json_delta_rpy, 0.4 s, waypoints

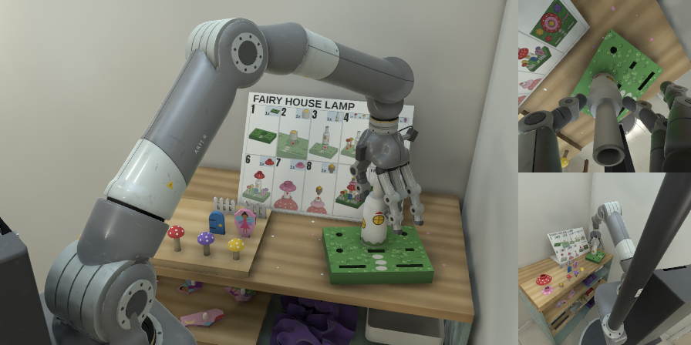R 719 24 142, 0 -4 -100, -18 -98 4, 56, tips 0 -41 176, 30 95 176, 0 39 178, -30 96 176. Camera -173 -591 828, 57 65 -50, 75 -66 0

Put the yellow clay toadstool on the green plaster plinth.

{"arm": {"position": {"x": -13.4, "y": 8.8, "z": 41.2}, "rotation": {"roll": 0.0, "pitch": -0.1, "yaw": -0.2}, "grip": 0.41, "thumb": {"thumb_x": 0.0, "thumb_y": -2.6, "thumb_z": 0.0}, "index": {"index_x": 0.0, "index_y": 27.2, "index_z": -17.2}, "middle": {"middle_x": 0.0, "middle_y": 2.0, "middle_z": 0.0}, "ring": {"ring_x": 0.0, "ring_y": 27.1, "ring_z": -16.9}}}
